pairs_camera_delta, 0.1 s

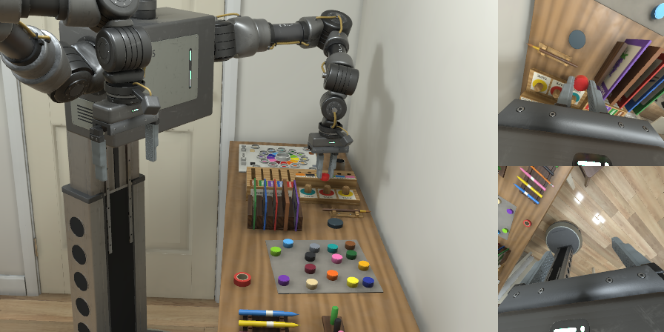R -220 -5 1074, -5 92 39, -59 29 -75, 110. L 224 22 1749, -6 92 39, -97 3 -23, 26. Base. Camera 833, 5 -92 -39

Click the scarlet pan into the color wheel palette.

R: position x=+0 y=+0 z=+0 | L: position x=+2 y=-22 z=+52 rotation rx=+0.6 ry=-5.8 rz=-2.9 grip=-26 | base forward=+0 left=+0 turn_left=+0.0
